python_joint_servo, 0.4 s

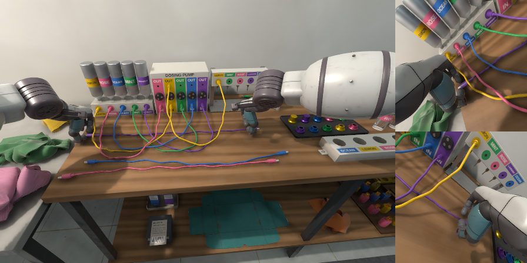R joints 139 50 -115 106 55 -62 67, 823 -257 808, -1 -15 -99, 100 -2 0, 5, tips 24 40 133, 27 76 135, 9 54 93. L joints 133 61 -108 101 57 -56 48, 832 380 802, 1 16 -99, -100 3 0, 9, tips 24 -38 133, 26 -79 135, 9 -54 93. Torso joints 287. Base. Head -5 38. Camera 262 -6 1248, 78 -6 -62, -8 -100 0
right.servo_j([2.422, 0.879, -2.003, 1.843, 0.962, -1.087, 1.162])
right.gripper.move(0.005)
right.move_thumb(0.024, 0.040, 0.133)
right.move_index(0.027, 0.076, 0.135)
right.move_middle(0.009, 0.054, 0.093)
left.servo_j([2.329, 1.067, -1.890, 1.763, 0.998, -0.977, 0.839])
left.gripper.move(0.009)
left.move_thumb(0.024, -0.038, 0.133)
left.move_index(0.026, -0.079, 0.135)
left.move_middle(0.009, -0.054, 0.093)
torso.move(0.287)
base.move(0.000, 0.000, 0.000)
head.move(-0.080, 0.666)

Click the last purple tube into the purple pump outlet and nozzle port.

right.servo_j([2.403, 0.878, -2.003, 1.840, 0.941, -1.080, 1.170])
right.gripper.move(0.000)
right.move_thumb(0.024, 0.045, 0.133)
right.move_index(0.027, 0.072, 0.135)
left.servo_j([2.312, 1.032, -1.874, 1.783, 0.973, -1.007, 0.892])
head.move(-0.079, 0.666)
